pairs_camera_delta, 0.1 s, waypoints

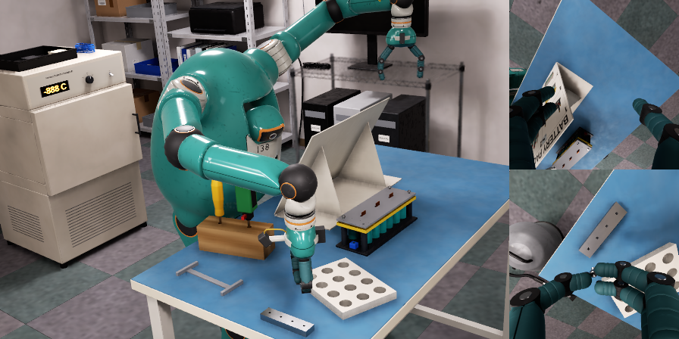R 100 233 1296, 9 89 45, -5 -45 89, 2, tips 0 -11 129, 12 9 131, -12 7 130. L 459 -301 2020, 7 93 35, 99 -2 -14, 100, tips 0 59 145, 12 -58 147, -12 -58 147. Base. Camera 793, -8 -93 -35

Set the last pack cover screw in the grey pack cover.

R: position x=+37 y=-27 z=+62 rotation rx=+0.2 ry=-0.1 rz=+0.1 grip=-1 thumb thumb_x=+0 thumb_y=+0 thumb_z=+0 index index_x=+0 index_y=-1 index_z=-1 middle middle_x=+0 middle_y=+0 middle_z=+0 | L: position x=+0 y=+0 z=+0 rotation rx=+0.2 ry=+0.0 rz=-0.1 grip=+1 index index_x=+0 index_y=+1 index_z=+0 middle middle_x=+0 middle_y=+0 middle_z=+0 | base forward=+0 left=+1 turn_left=+0.0
